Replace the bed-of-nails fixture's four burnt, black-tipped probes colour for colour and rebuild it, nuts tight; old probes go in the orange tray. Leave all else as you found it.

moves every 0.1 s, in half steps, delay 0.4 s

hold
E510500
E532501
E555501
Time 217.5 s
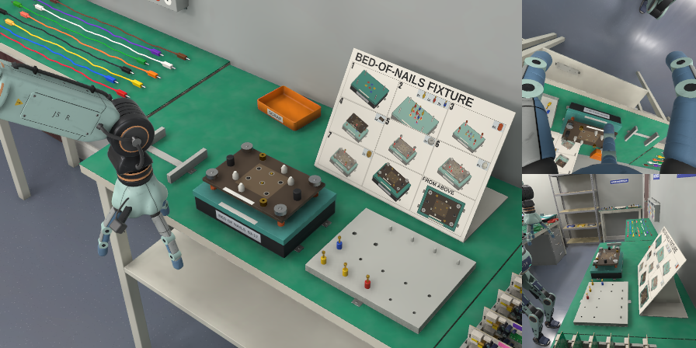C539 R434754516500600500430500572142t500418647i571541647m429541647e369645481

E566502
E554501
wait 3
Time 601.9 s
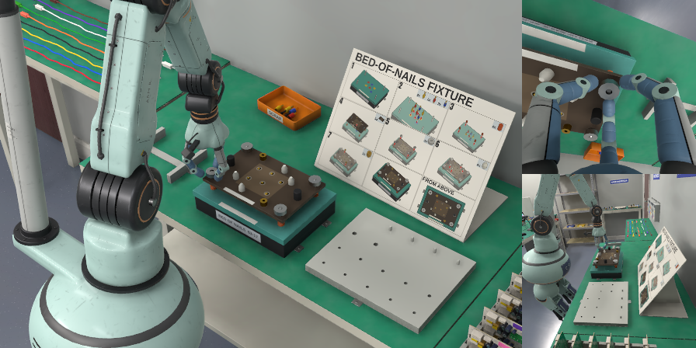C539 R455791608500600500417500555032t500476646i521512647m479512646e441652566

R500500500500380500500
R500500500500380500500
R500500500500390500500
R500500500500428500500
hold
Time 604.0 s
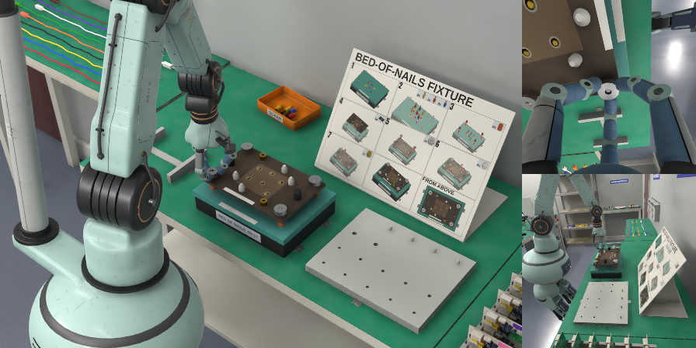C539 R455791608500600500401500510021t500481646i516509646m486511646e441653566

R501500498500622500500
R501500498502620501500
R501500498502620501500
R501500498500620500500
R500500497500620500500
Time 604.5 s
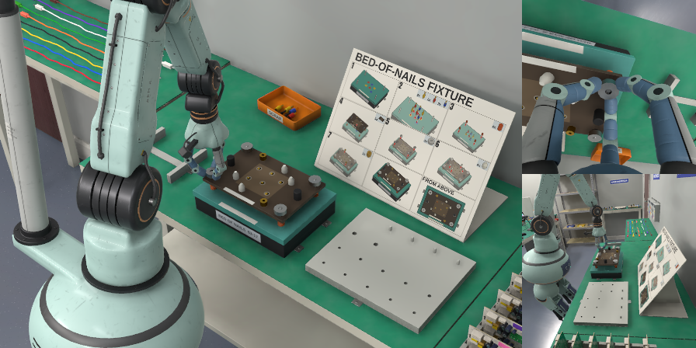C539 R455791608501600500477501597021t500481646i516509646m486511646e441653566

R500500497500622500500
R500500497500622500500
R498500499500622500500m513487492
R498500499500620500500
R498500499500622500500
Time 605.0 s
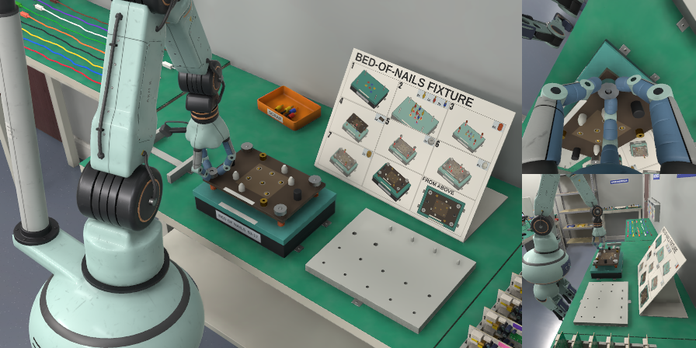C539 R455791608500600500570500571021t500481646i516509646m486511646e442653566

R498500499500620500500
R498500499500620500500
R498500499500620500500
R498500499500620500500
R500500500500622500500
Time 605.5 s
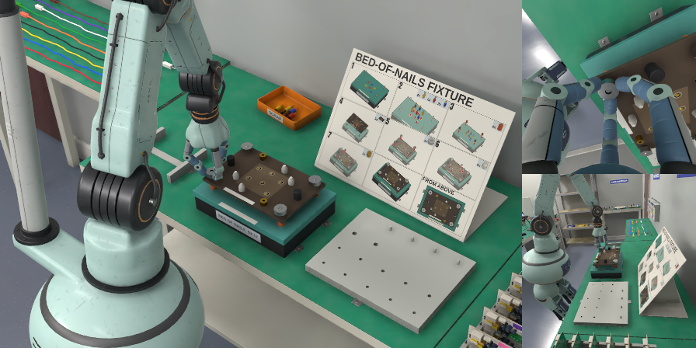C539 R455791608500600500590500456021t500481646i516509646m486511646e442653566

R499500502500612500500
R499500502500570500500
R499500502500524500500
hold
hold
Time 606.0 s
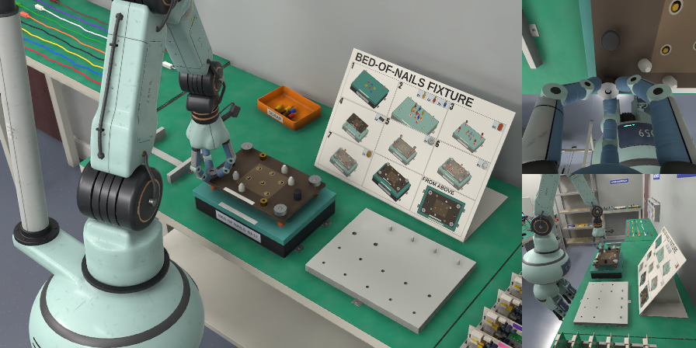C539 R455791607500600500512500401020t500481646i516508646m485511646e442653566

R499500502501496498500t500509496i489493494m510491494
R499500502501484498500t500503499i496498498m503497498
R500500500500442500500t500499500i501500500m499501500
R500500500499400502500t500497500i503501500m497502500
R499500502500382500500t500496500i503501500
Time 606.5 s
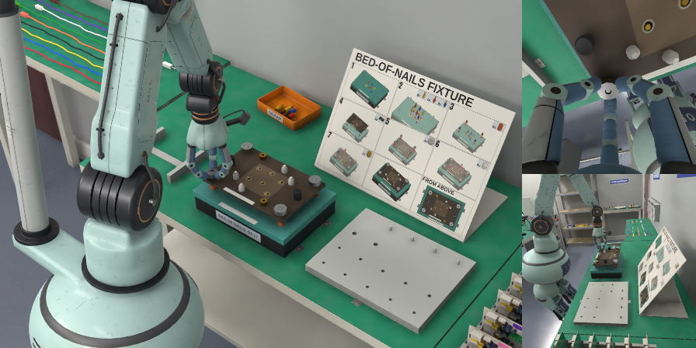C539 R455791607500600500491500400020t500481646i516509646m485511646e442653566

R499500502500380500500m498501500
R500500500500382500500t500499500
R501500498500380500500t500501500i501501500m498501500
R500500500500380500500t500501500i501501500
R500500500500380500500i501501500m498500500
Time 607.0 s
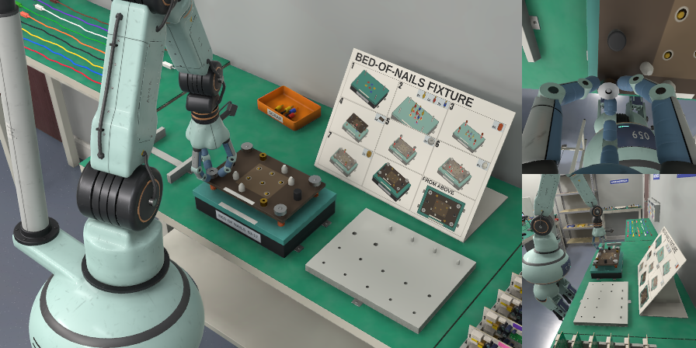C539 R455791608500600500560500420028t500477646i519510646m483512646e442653566

R500500500500380500500t500499500
R500500500500380500500m499499500
R500500500498378499500
R500500500498380499500
R500500500500380500500m499500500
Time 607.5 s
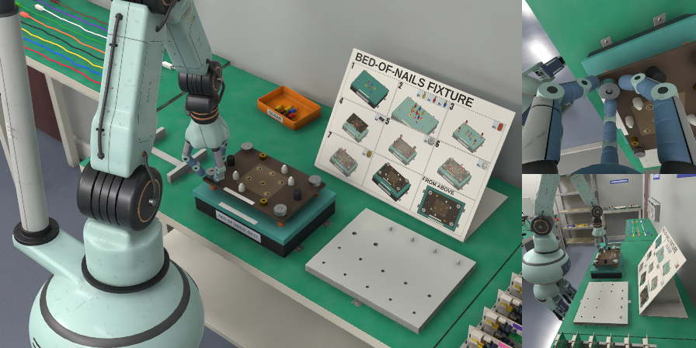C539 R455791608500600500598500519030t500477646i520512646m480513646e442653566

R500500500500380500500i501500500
R500500500500380500500
R500500500500380500500
R500500500498382499500
R500500500498382499500
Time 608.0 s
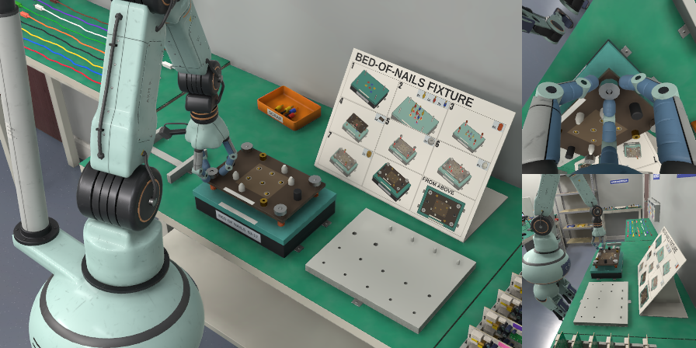C539 R455791608500600500525500597031t500476646i520512646m479512646e441653566

R500500500500380500500
R500500500500378500500
R500500500500380500500
R500500500500380500500
R500500500500378500500
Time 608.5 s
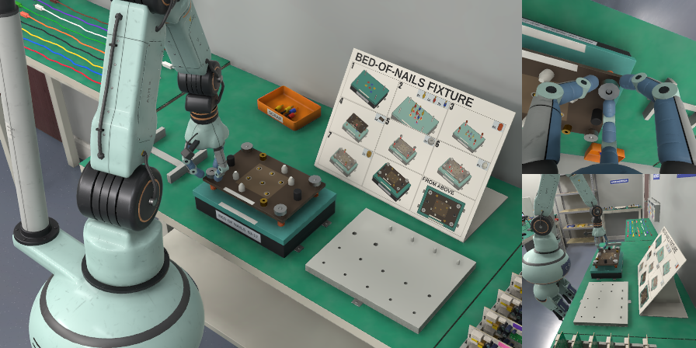C539 R455791608500600500424500565032t500476646i521512647m479512646e441653566

R500500500500378500500
R500500500500380500500
R500500500500390500500
R500500500501430498500
R500500500501474498500
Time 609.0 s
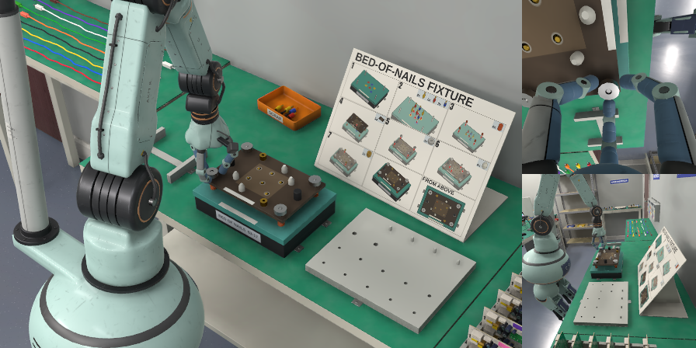C539 R455791608499600500414500449032t500476646i521512647m479512646e442653566

hold
hold
Rt500504500i496498500m504497500
R500500500500502500500
R500500500500506500500t500504500i496498500
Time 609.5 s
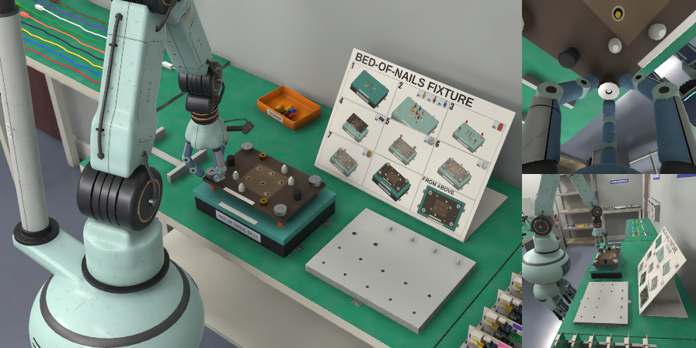C539 R455791608500600501452500412032t500476646i521512647m479512646e442653566

R500500500500514500500t500504500i495498500m504498500
R500500500500554500500t500499500i499500500m504498500
R500500500500596500500t500502499i496498498m503498498
R500500500500616500500t500507497i490495495m509493495
R502500501500620500500t500513494i485492492m513489491
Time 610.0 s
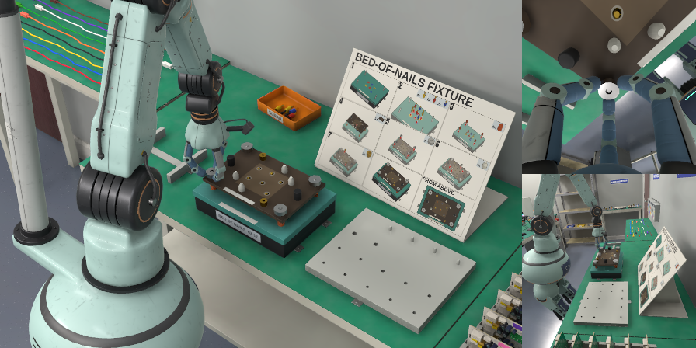C539 R455791608500600501447501415024t500480647i518510647m482510647e442653566

R502500501500620500500t500514494i485491492m515488491
R500500500500622500500m514488491
R501500498502620501500
R501500498502620501500i487491492
R501500498500622500500
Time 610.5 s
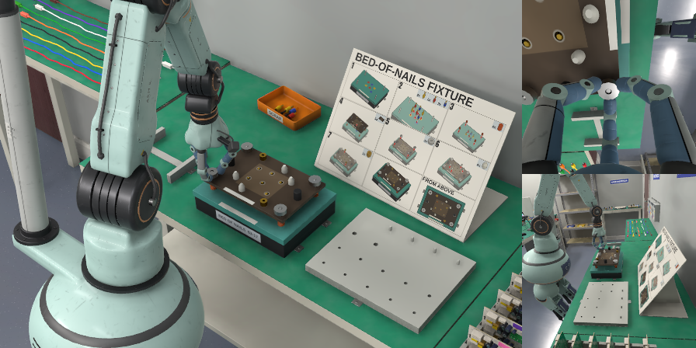C539 R455791608501600500400501500021t500481646i515510646m485511646e441653566

R500500500500622500500
R501500498500620500500
R501500498502618501500
R501500498502620501500i487490492m513487491
R501500498500620500500
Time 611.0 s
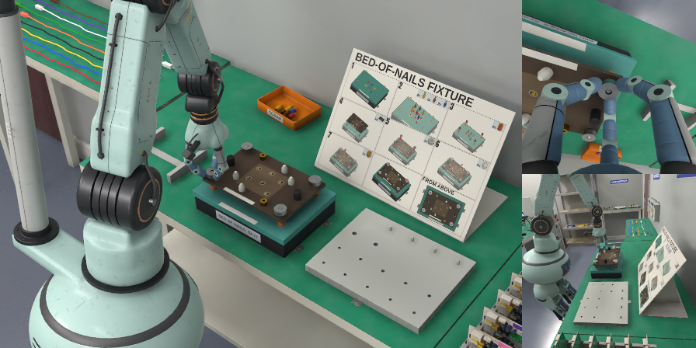C539 R455791608501600500467500594021t500481646i515510646m485510646e441653566

R501500498499622502500
R498500499500622500500
R498500499500622500500
R498500499502622501500i487490493m512486492
R498500499502620501500
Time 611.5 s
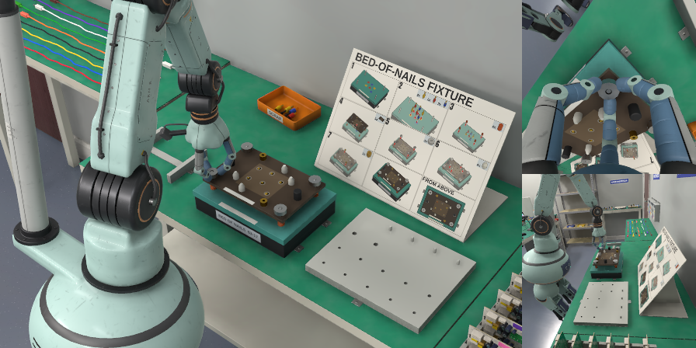C539 R455791608500600499562500578021t500481646i515509646m485510646e442653567

R498498499500618500500
R498500499500620500500
R498500499500620500500
R498500499500620500500
R499500502500622500500
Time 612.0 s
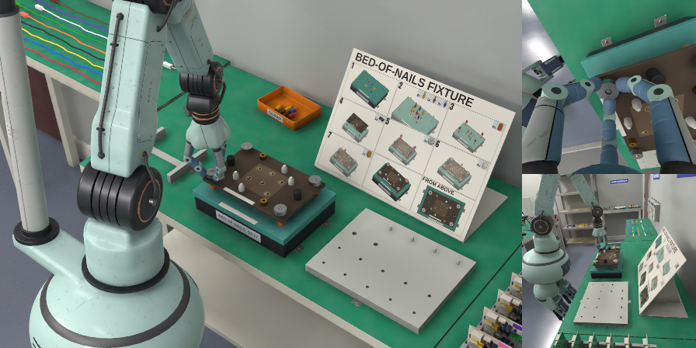C539 R455791608499600500594500467021t500481646i515509646m484510646e442653566

R499500502500620500500
R499500502500610500500
R499500502500572500500i489490493
hold
hold
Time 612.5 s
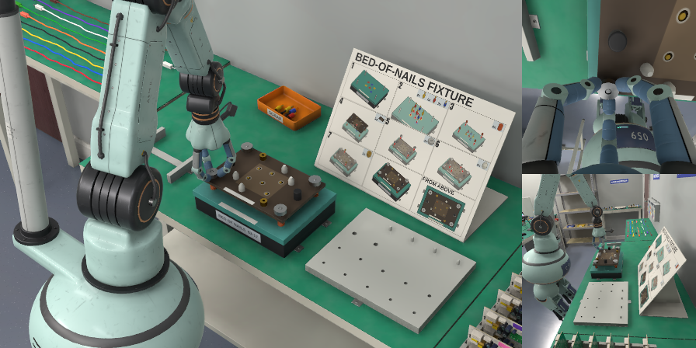C539 R455791607499600500522500403021t500481646i515509646m484510646e442653566

hold
R499500502500494500500t500506497i494495497m506493496
R499498502500482500500t500499500i499500500m501500500
R499498502500444500500t500498500i502501500m498501500
R500500503500402500500t500496500i503501500m497502500
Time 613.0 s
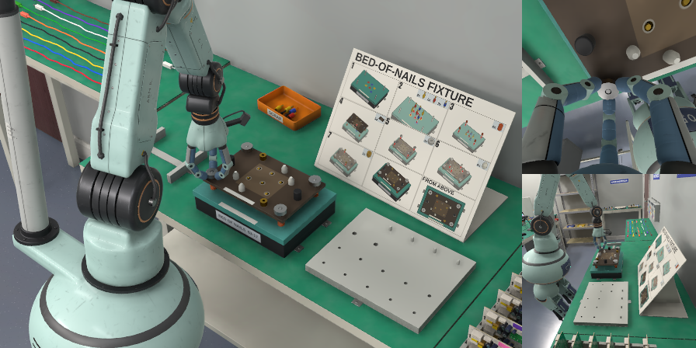C539 R455791607499600500491500400021t500481646i515509646m484509646e442653566

R502500501500384500500t500497500
R500500500500380500500
R500500500500378500500i502501500m499501500
R500500500500378500500
R500500500500382500500m499500500
